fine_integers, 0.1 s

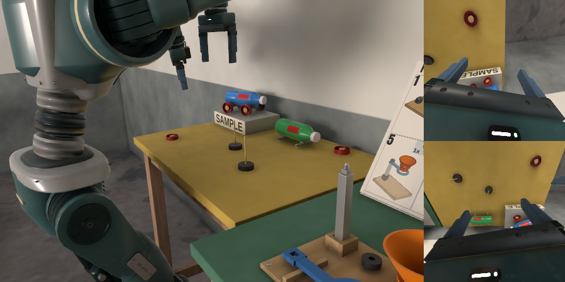R 416 -17 274, 0 0 -100, 0 100 0, 110. L 444 217 188, 18 8 -98, 49 86 16, 110. Base. Camera -246 -793 353, 59 74 -31, 77 -64 -6
41584,-1738,27404,-2,-31416,-2,11000,44383,21702,18785,7713,28783,1869,11000,0,0,0

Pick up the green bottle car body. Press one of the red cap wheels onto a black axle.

42151,-2549,27104,-139,-31415,-2,7000,44721,20824,18582,8065,28580,1973,7000,-29,-23,-2
